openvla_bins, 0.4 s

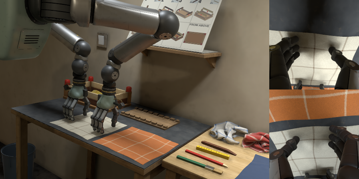R -124 160 1226, -9 97 23, -63 12 -77, 74, tips 0 -47 145, 23 45 147, 0 45 147, -23 45 146. L -272 119 1339, -10 97 23, 62 -12 77, 74, tips 0 47 145, 23 -45 147, 0 -45 147, -23 -45 147. Base. Camera 480, 9 -97 -24

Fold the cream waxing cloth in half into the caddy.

127 130 128 128 128 128 152 128 128 128 128 128 128 128 128 128 128 128 128 128 130 128 128 128 128 151 128 128 128 128 128 128 128 128 128 128 128 128 128 128 128
